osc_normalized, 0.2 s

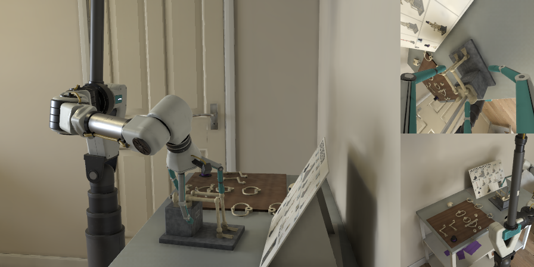R 566 -513 134, 1 57 -82, -88 -39 -29, 122, tips 0 -67 199, 58 33 199, -59 34 199. Camera 897 -1583 485, -28 95 -16, 96 28 -3

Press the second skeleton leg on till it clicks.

[0.000, 0.000, 0.000, 0.000, 0.000, 0.000, -0.39, 0.000, 0.000, 0.000, 0.000, 0.000, 0.000, 0.000, 0.000, 0.000]
